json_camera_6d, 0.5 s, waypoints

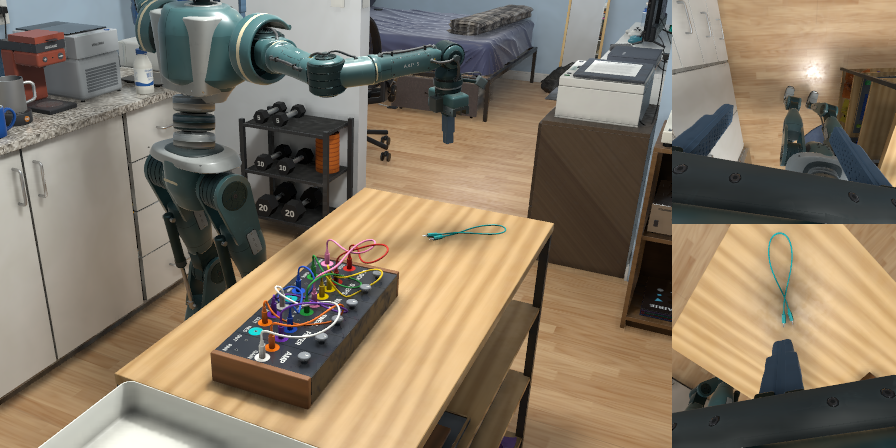R 279 -213 1829, 7 89 45, 43 38 -82, 0. L -344 -676 2387, -1 91 41, 74 28 -61, 110. Base. Camera 1621, 1 -91 -41
{"right": {"position": [0.279, -0.213, 1.829], "rotation": [0.902, -0.248, 0.353, 0.426, 0.381, -0.820], "gripper": 0.000}, "left": {"position": [-0.344, -0.676, 2.387], "rotation": [0.671, -0.298, 0.678, 0.741, 0.277, -0.612], "gripper": 0.110}, "base": [0.000, 0.000, 0.000]}

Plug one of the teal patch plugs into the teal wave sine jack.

{"right": {"position": [0.290, -0.041, 1.906], "rotation": [0.836, 0.107, 0.538, 0.470, 0.368, -0.803], "gripper": 0.028}, "left": {"position": [-0.344, -0.676, 2.387], "rotation": [0.671, -0.298, 0.678, 0.741, 0.277, -0.612], "gripper": 0.110}, "base": [0.000, 0.000, 0.000]}
